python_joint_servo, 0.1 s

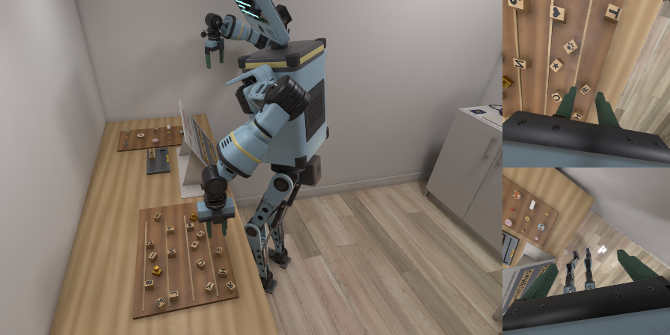R joints 108 34 -72 90 -84 111 -122, 480 -185 357, 0 0 -100, 0 -100 0, 110. L joints 71 145 -115 113 -79 43 -89, -76 634 95, 0 0 -100, -73 -69 0, 36. Torso joints 504. Base. Camera -521 1237 849, 39 -73 -56, -87 -49 2
right.servo_j([1.877, 0.587, -1.262, 1.573, -1.465, 1.941, -2.121])
right.gripper.move(0.110)
left.servo_j([1.232, 2.525, -2.002, 1.967, -1.373, 0.744, -1.554])
left.gripper.move(0.036)
torso.move(0.504)
base.move(0.000, 0.000, 0.000)

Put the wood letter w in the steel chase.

right.servo_j([1.880, 0.586, -1.261, 1.572, -1.465, 1.942, -2.121])
left.servo_j([1.158, 2.494, -2.012, 1.959, -1.303, 0.671, -1.461])
